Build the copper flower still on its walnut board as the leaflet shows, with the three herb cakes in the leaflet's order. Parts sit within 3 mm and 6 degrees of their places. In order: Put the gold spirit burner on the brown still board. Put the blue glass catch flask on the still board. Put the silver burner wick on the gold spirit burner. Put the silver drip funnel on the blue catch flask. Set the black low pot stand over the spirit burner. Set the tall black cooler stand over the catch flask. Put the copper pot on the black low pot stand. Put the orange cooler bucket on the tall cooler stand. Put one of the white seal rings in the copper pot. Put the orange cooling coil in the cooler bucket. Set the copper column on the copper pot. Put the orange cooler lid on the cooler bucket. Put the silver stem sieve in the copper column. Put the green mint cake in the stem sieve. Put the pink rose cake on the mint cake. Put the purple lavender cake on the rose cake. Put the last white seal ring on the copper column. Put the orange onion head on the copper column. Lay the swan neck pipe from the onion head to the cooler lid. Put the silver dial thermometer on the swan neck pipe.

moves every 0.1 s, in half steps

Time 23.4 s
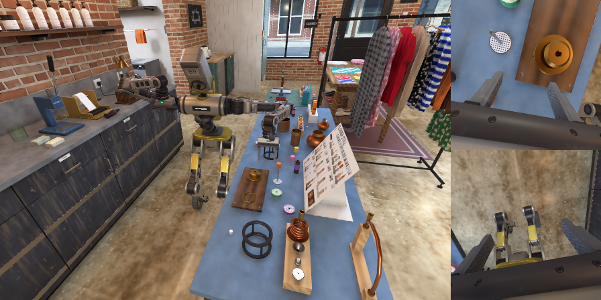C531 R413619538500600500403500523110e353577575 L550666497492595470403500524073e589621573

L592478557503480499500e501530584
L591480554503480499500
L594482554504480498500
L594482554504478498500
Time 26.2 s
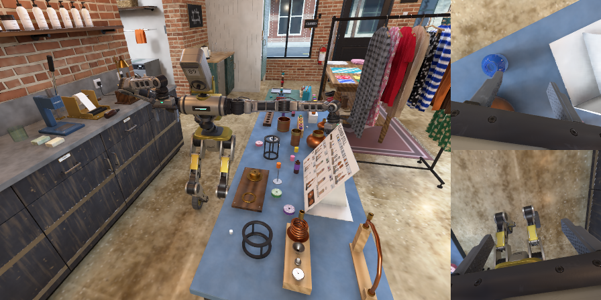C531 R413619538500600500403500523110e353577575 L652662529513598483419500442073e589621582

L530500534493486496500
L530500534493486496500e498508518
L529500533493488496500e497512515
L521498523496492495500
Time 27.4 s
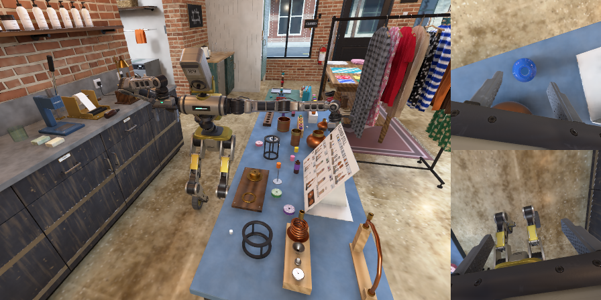C531 R413619538500600500403500523110e353577575 L663666539519596479426500433073e589622585

L513544494
L511542490
L509542489
L508540491
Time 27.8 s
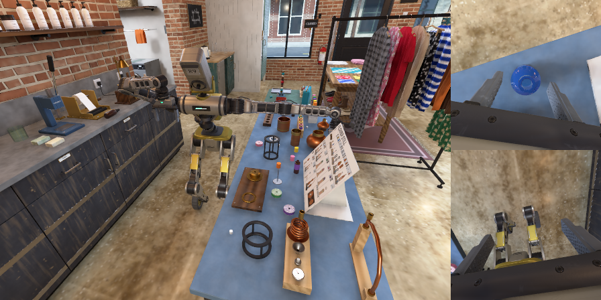C531 R413619538500600500403500523110e353577575 L666676537519596479426500433073e589623579

L506530494
L505520496
hold
L500502500
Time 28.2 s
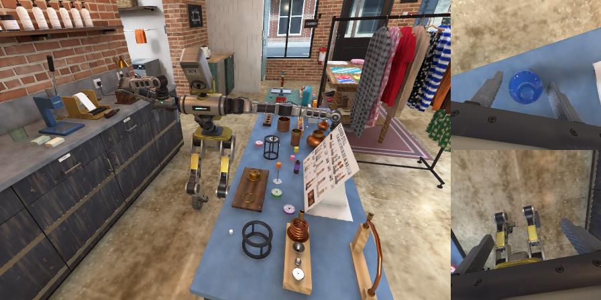C531 R413619537500600500403500523110e353577575 L666680536519596479426500433073e589624575

hold
hold
hold
L500500500500500500460
L500500500500500500460
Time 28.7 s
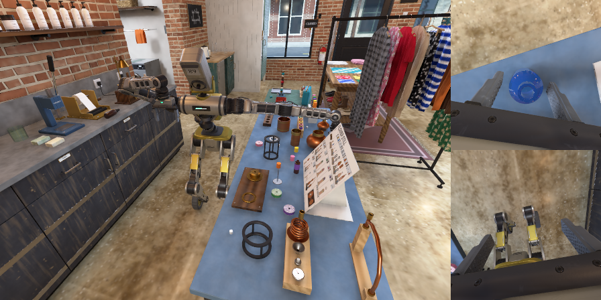C531 R413619538500600500403500523110e353577575 L666680536519596479426500433056e589624575

L500500500500500500460
L500500500499500502460
L500500500500500500490
L500500500500500500490
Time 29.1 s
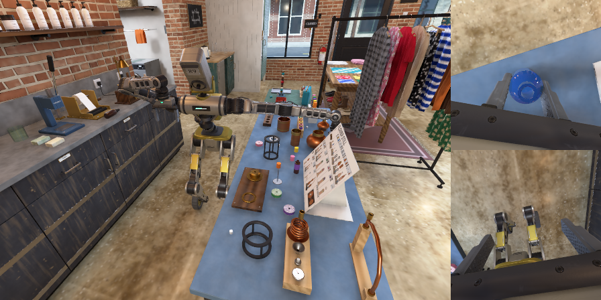C531 R413619538500600500403500523110e353577575 L666680536519596479426500433046e589624575

L500500500500500500490
hold
hold
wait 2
L500484500
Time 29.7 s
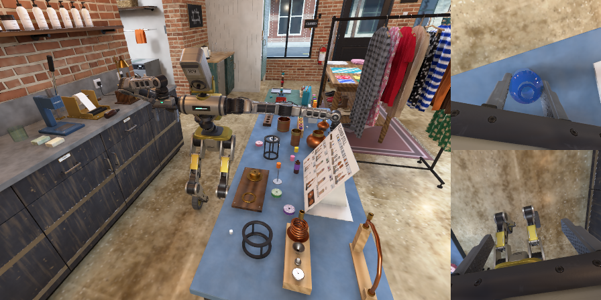C531 R413619538500600500403500523110e353577575 L666680536519596479426500433046e589624575

L500466500
L496446500
L490432501500502500500
L473438504500508500500e499502549
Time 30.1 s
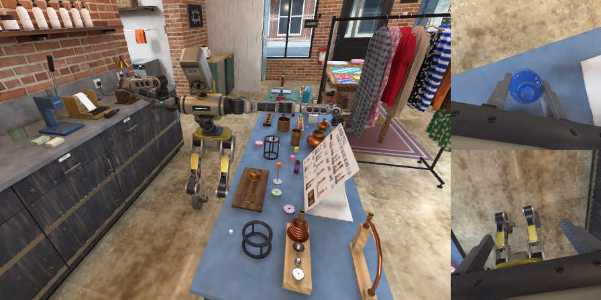C531 R413619537500600500403500523110e353577575 L665669537519596479426500433046e589621578

L453450506500516500500
L439456506499520502500
L418460502499524502500
L401466495500530500500e488518571
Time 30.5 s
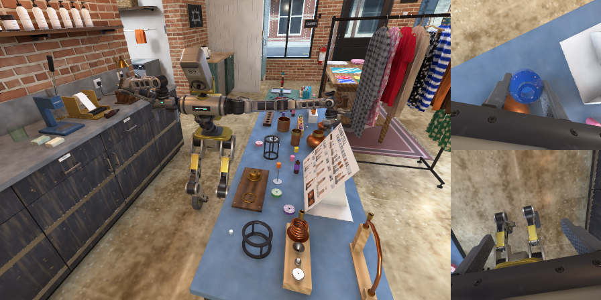C531 R413619537500600500403500523110e353577575 L652658537516596476417500444046e588623594

L392474490502532501500e486522555
L389482480501534503500e488522537
L390488472500534504500
L393492467500532504500
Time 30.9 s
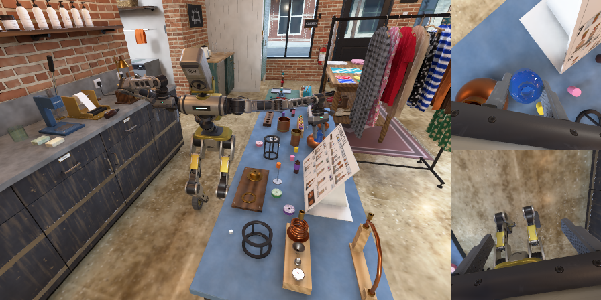C531 R413619538500600500403500523110e353577575 L629653533510596473406501467046e585628604

L394494462501532503500
L394498458501532503500e500508496
L397500453499532502500e505508482
L399502449499530502500e507500474
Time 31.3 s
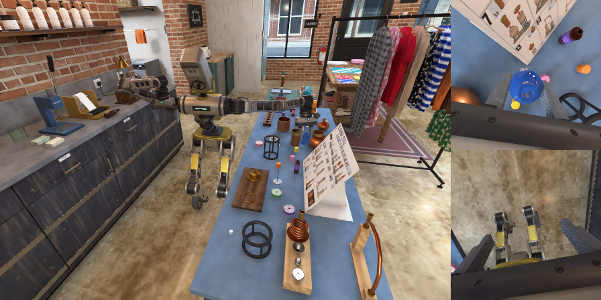C531 R413619538500600500403500523110e353577575 L606652524503596471401500490046e585629603

L400504445501528503500e510494466
L402506441501528503500e512492460
L408508440500528500500e512490453
L410508437500528500500e511486445
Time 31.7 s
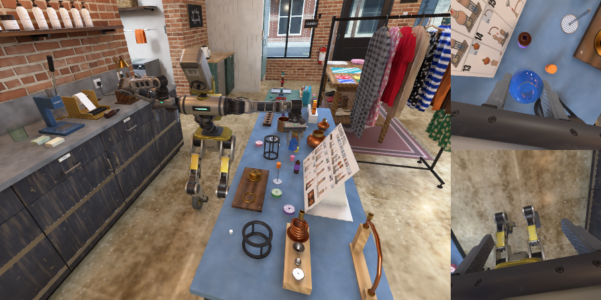C531 R413619538500600500403500523110e353577575 L585654512497596472401500511046e588627594

L411508435499526502500e509480434
L415512433499524502500e507478431
L416514431499524502500e501480425
L419512431500524500500
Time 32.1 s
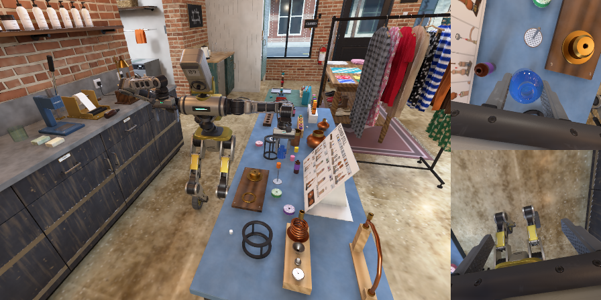C531 R413619538500600500403500523110e353577575 L566656497491596473405499530046e589622578

L421512427498524499500
L424518427500522500500
L426516423499522502500
L427516422497522501500
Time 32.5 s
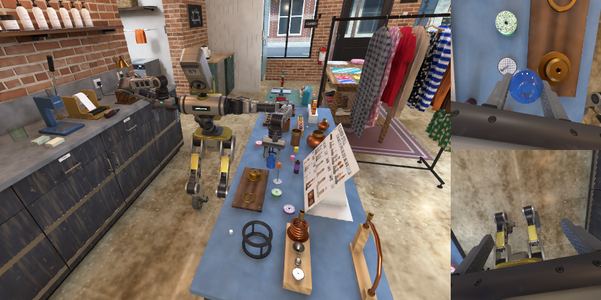C531 R413619538500600500403500523110e353577575 L549660480487596476411499546046e586616559

L430518421497520501500
L432520421500520500500
L435520420500518500500
L438520422497516501500
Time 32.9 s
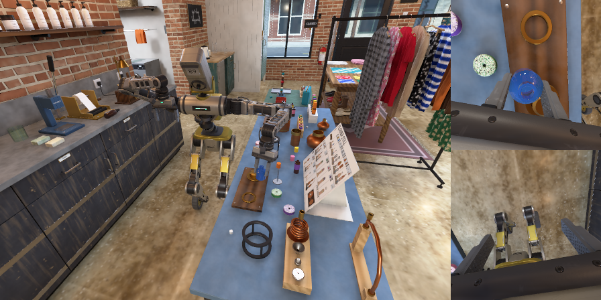C531 R413619537500600500403500523110e353577575 L533664463483596478420499559046e576614539

L449518431497514501500e445494434
L460516443498512499500
L474512459498508499500
L485510476499504502500
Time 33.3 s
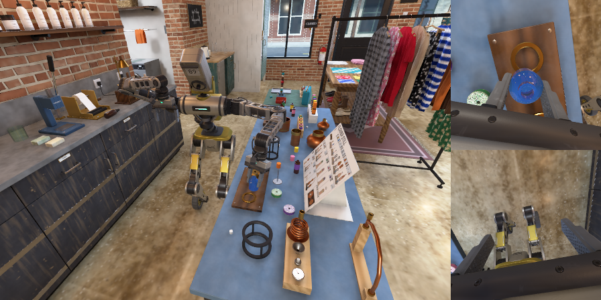C531 R413619537500600500403500523110e353577575 L524668450481596479425500567046e565613527

L494504487499502502500
hold
hold
hold
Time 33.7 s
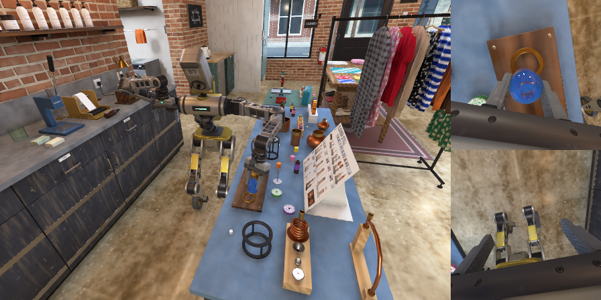C531 R413619538500600500403500523110e353577575 L523669448480596479426500567046e564614525

L494500494
L485500486
L478504479
L477510476
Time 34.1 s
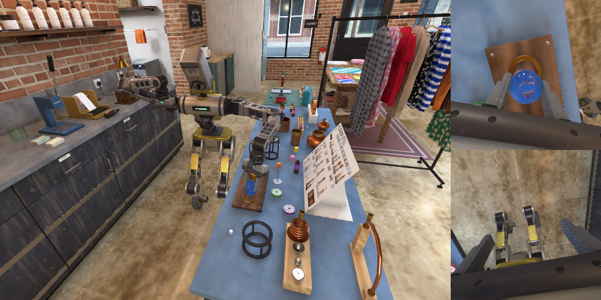C531 R413619538500600500403500523110e353577575 L519669445480596479426500567046e561614523

L485518483
L493522493
L498520499
L500516500
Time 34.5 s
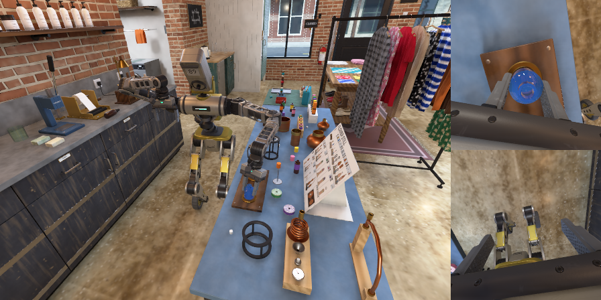C531 R413619538500600500403500523110e353577575 L518674443480596479426500567046e558616521

L500514500
L500512500
hold
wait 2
L502502501500500500500
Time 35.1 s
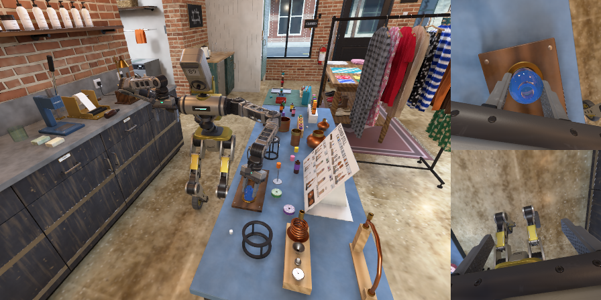C531 R413619538500600500403500523110e353577575 L518676443481596479426500567046e558617521

L502502501500500500518
L502500501
L500498500
hold
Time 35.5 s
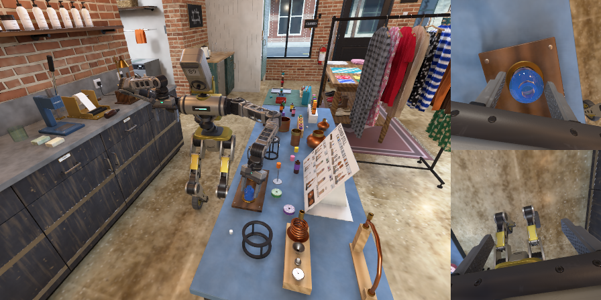C531 R413619538500600500403500523110e353577575 L518676443481596479426500567064e558617521

hold
hold
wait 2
L500484500
L500466500
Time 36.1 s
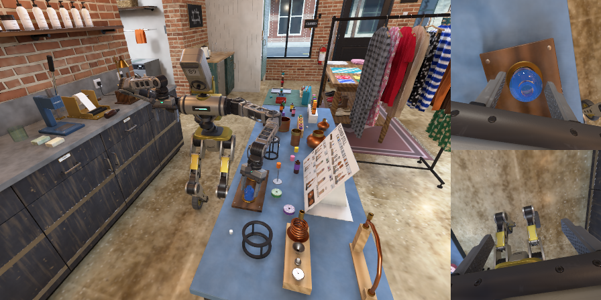C531 R413619537500600500403500523110e353577575 L518673443481596479426500567064e558616521

L500450500
L503438499
L517432499501496498500
L532434499501492498500
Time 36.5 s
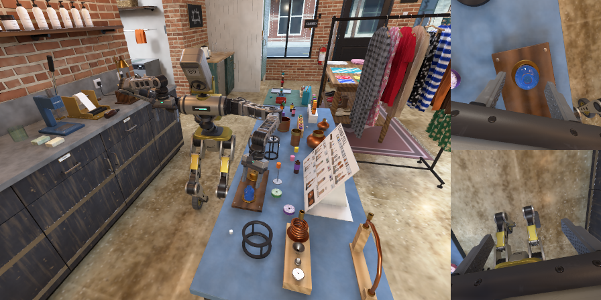C531 R413619538500600500403500523110e353577575 L520659443482596478425500566064e558611521

L550452497504490498500
L560472496505488496482
L548486495504490498500
L533494497504494498500
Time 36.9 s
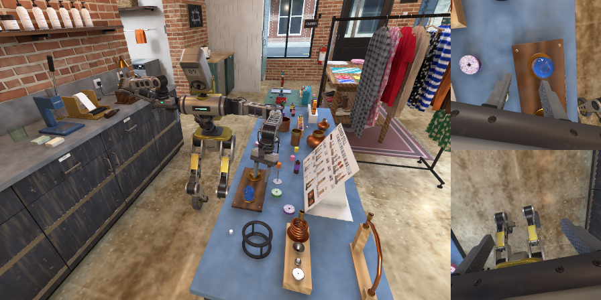C531 R413619538500600500403500523110e353577575 L531653442485597480420500560046e559609522

L514498500501496498500
L504500500
hold
hold
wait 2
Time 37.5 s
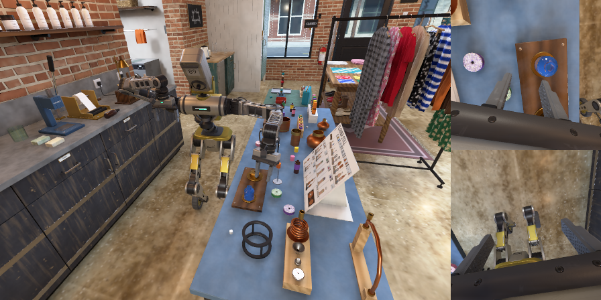C531 R413619538500600500403500523110e353577575 L533653442485597480419500559046e560609523

B503500500
B510500501
B521500502
B531500503
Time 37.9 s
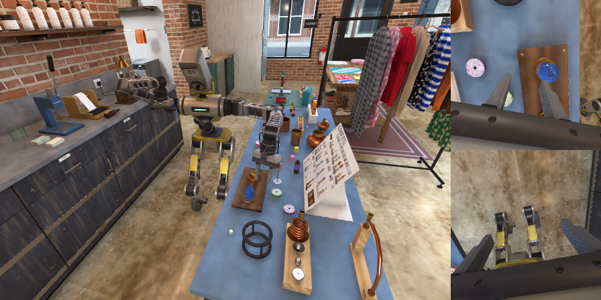C531 R412619531500600500403500522110e352577570 L532653437486597480419500558046e559609518

B541500503
B549500504
B555500505
B560501505
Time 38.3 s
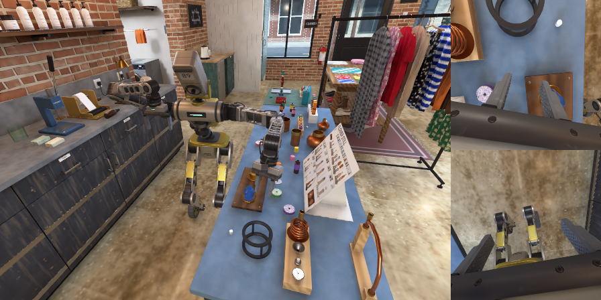C531 R408619509500600500402500521110e348577549 L529653416486597480418500557046e555609499

B564501505
B566500506
B565500506
B563500505
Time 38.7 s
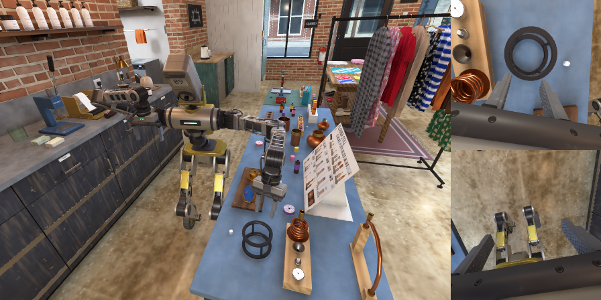C531 R403619479500600500402500519110e342577518 L526653388486597479417500556046e551609473

B559500505
B554500505
B548501504
B540501503
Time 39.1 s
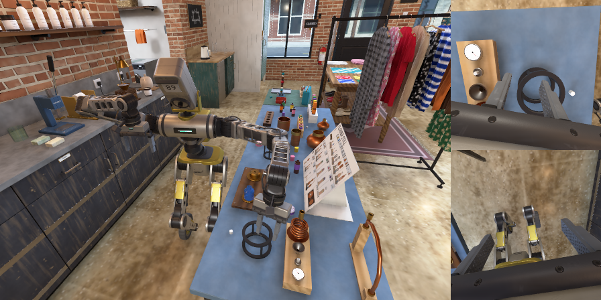C531 R400619456500600500402500518110e338577493 L524653366486597479416500555046e547609450

B530500503
B519500502
B509500501
hold
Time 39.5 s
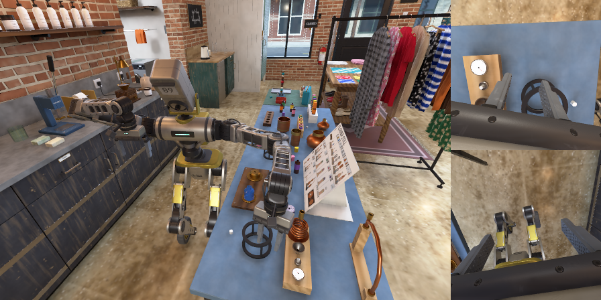C531 R399619448500600500402500518110e337577482 L523653360487597479416500554046e546609441

hold
hold
hold
L513500501501496498500
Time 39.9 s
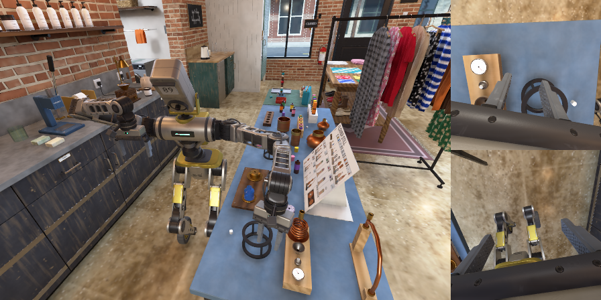C531 R399619449500600500402500518110e337577483 L524653360487597479416500554046e546609441

L529498502504492498500
L547498504506486499500
L561500506507482497500
L577502509508478495500
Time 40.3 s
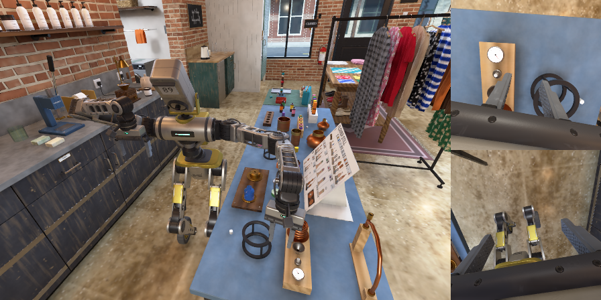C531 R399619448500600500402500518110e337577483 L535653361491598482410500544046e547608442

L583504508509476494500
L576510508509478497500
L558516506507484497500
L536520504504490498500
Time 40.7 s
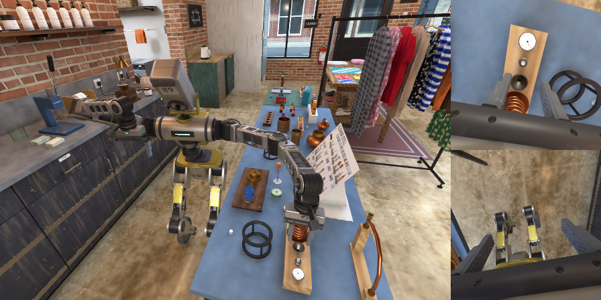C531 R399619448500600500402500518110e337577483 L550656363496599487405500530046e547609442

L516518501
L504512500501498498500
hold
L500500500
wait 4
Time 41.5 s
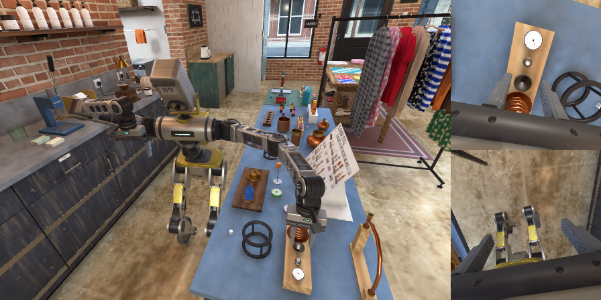C531 R399619448500600500402500518110e337577483 L551658363497599488404500529046e547610441

L499500502
hold
hold
hold
L499508494
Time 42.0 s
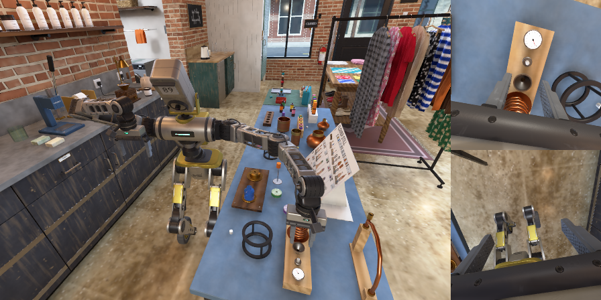C531 R399619448500600500402500518110e337577483 L551658363497599488404500529046e547610442

L497520491
L495532485502500501500
L496542483
L495546485
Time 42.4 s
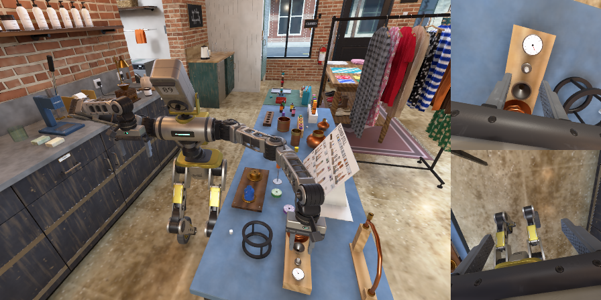C531 R399619448500600500402500518110e337577483 L550664360496599489404499529046e543613438

L497546491
L497542493
L499536494
L500526496
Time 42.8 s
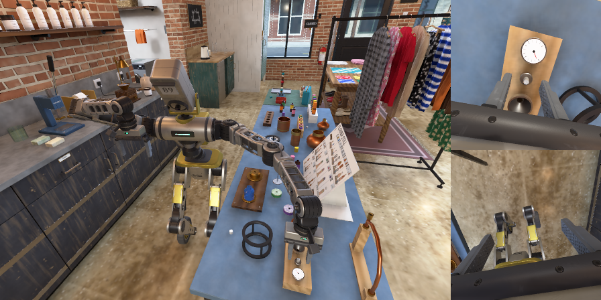C531 R399619448500600500402500518110e337577483 L550674359496599489404500529046e540617436

L499516497
L500508500
hold
hold
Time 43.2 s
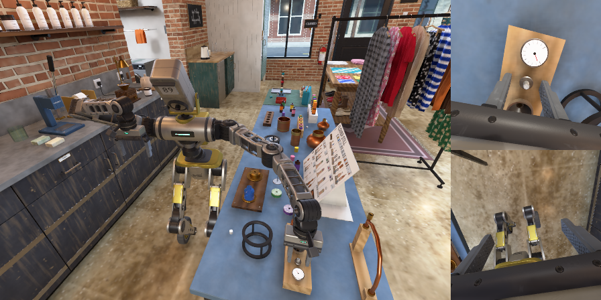C531 R399619448500600500402500518110e337577483 L550676358496599488404500529046e540618436

L500500500500500500460
L500500500500500500460
L500500500500500500460
L500500500500500500479
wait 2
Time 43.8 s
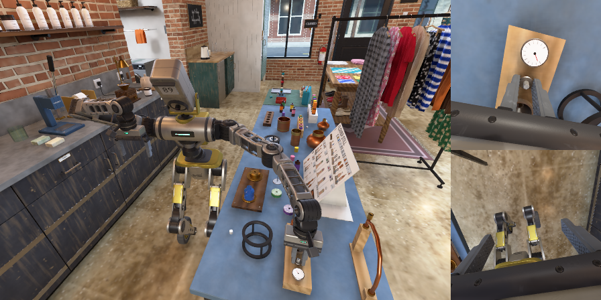C531 R399619448500600500402500518110e337577483 L550676358496599488404500529021e540618436

L500486500
L500470500
L500456500
L499448502
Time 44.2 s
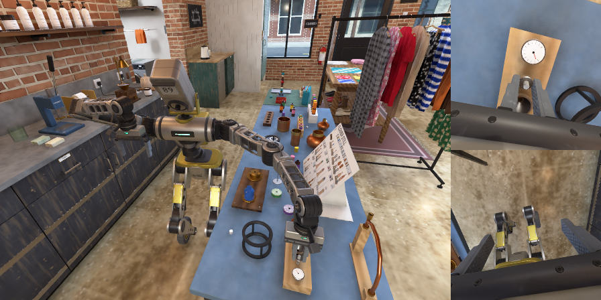C531 R399619448500600500402500518110e337577483 L550670358496599488404500529021e540616436

L492444516500506500500
L484442532500512500500
L472448554500520500500
L462456570500526500500
